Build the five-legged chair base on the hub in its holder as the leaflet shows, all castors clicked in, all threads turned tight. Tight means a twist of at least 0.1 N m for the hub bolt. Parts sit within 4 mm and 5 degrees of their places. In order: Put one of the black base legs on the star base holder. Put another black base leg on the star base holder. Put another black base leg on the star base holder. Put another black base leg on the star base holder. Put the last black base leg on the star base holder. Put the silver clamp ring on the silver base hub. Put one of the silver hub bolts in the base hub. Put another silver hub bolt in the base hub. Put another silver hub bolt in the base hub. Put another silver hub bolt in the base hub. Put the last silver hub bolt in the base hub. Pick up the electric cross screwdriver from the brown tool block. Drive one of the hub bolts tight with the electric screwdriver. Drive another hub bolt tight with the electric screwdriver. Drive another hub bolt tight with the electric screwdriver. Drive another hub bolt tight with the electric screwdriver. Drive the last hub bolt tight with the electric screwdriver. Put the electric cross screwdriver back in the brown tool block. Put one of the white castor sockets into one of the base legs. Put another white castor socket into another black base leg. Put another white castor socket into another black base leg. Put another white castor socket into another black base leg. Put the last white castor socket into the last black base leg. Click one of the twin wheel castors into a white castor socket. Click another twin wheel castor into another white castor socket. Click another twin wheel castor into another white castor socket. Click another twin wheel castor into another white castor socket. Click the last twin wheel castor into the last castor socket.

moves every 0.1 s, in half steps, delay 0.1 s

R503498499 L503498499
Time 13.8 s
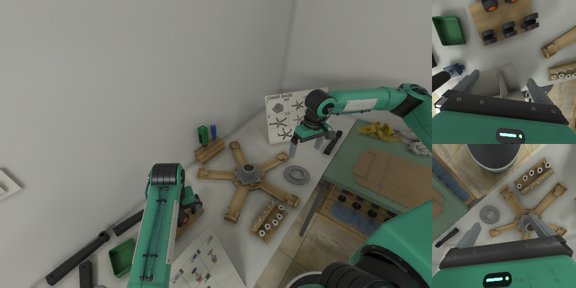C540 R579639396499600500407499464110e669597416 L463653336500600500593500536110e467618244

R503494499 L503494499
R503484499e497486501 L503482499e498482504
R503468499e497470501 L503466499e499466502
R503454497e497456501 L503454499e499452502
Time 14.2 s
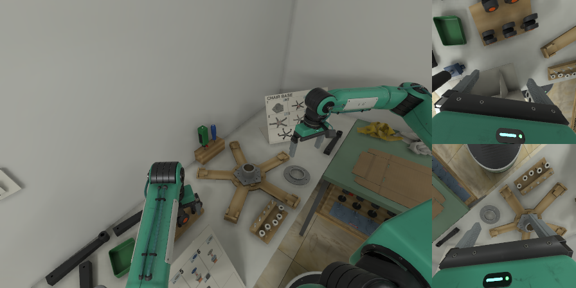C540 R579636396500600500407499464110e669596416 L463651336500600500593500536110e467617244

R503446497e498452499 L503444497e498450504
R503440499e496450498 L503438499e498448506
R503444499e496452498 L503444499e498450506
R503452499e498456499 L503452499e498452504
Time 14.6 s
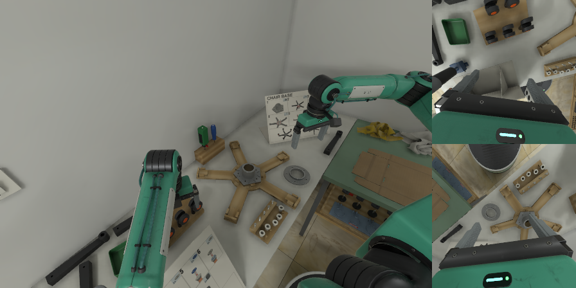C540 R579625396499600500407499464110e669586415 L463640336500600500593500536110e467608244

R503458499e497460501 L503458499e499456502
R503458499e497460501 L503454499e498454504
R503454499e497456501 L503454499e498452504
R503452499e498454499 L503450499e498450504
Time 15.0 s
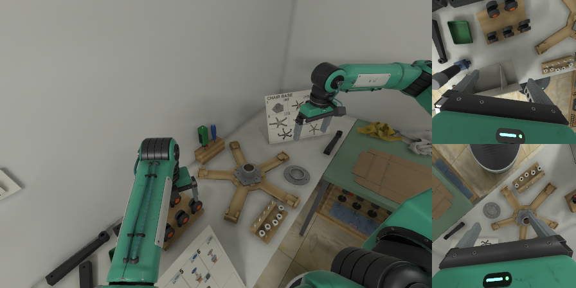C540 R579616396500600500407499464110e669577415 L463631336500600500593500536110e467598244

R503456497e498458499 L505454498e499452502
R503468497e497466501 L504464500e499458502
R503482499e499480502 L503480499e499472502
hold
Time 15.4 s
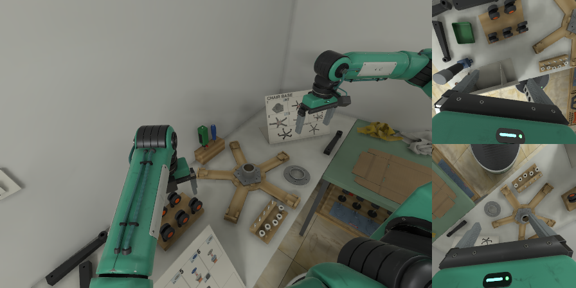C540 R579608396500600500407499464110e669568415 L463623336500600500593500536110e467589244

hold
hold
hold
R525486491 L494512489500500500493
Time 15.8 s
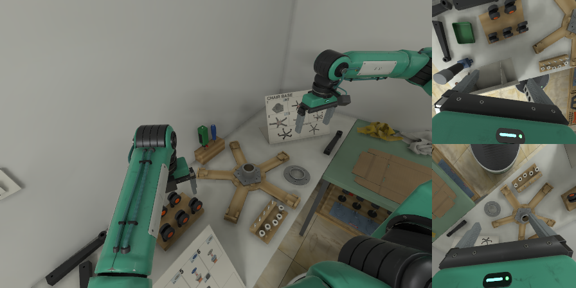C540 R578609396499600500407499464110e669567416 L463623336500600500593500536110e467588244

R552476484 L480532479500498500480
R584470474 L467562465
R609472466 L457586457500496500487
R623474463 L452600454
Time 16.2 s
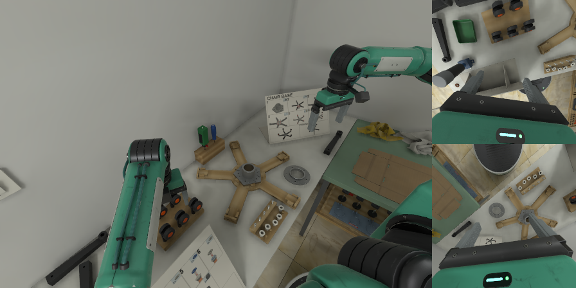C540 R590604392499600500407499464110e677565416 L457633331500600500593500537080e468592240

R623478463e604494488 L452602454501496503487
R615480467e602494483 L452602454501496503500
R605482469 L452602454500496500489
R584486474 L454596458500496500500
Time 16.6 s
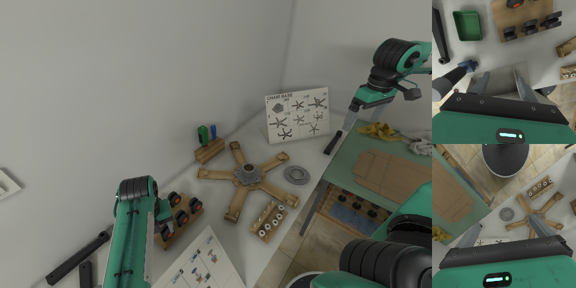C540 R614600385499600500407499464110e699564413 L447654322500600500592500539054e472598232

R561490482499500497500 L459584464501496503495
R534494490 L467568469
L477548478
L488524487
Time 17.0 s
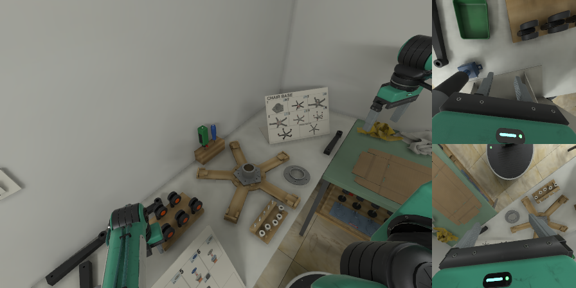C540 R625598382499600500407499464110e711565410 L438671315500600500591500541048e473599229

R503498499 L498506495
hold
hold
hold
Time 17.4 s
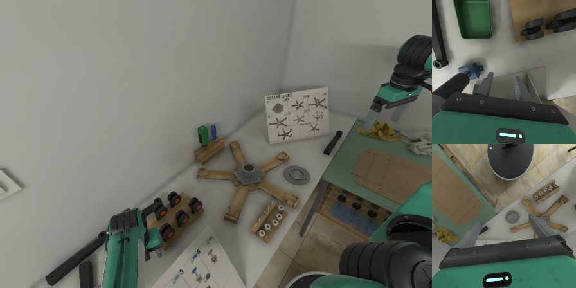C540 R625598382500600500407500464110e711565410 L437674314500600500591500541048e473598229

hold
R505498498 L504494500
hold
hold
hold
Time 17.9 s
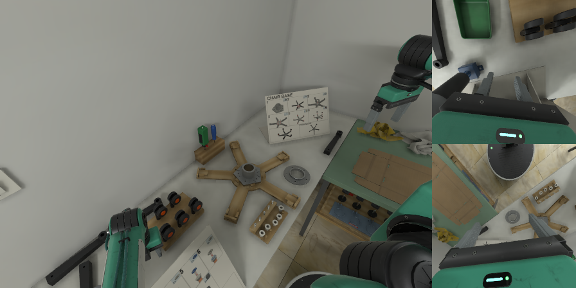C540 R625598382500600500407500464110e711565410 L437673314500600500591500541048e473599229

hold
hold
B502505501
B507515503
B513528505
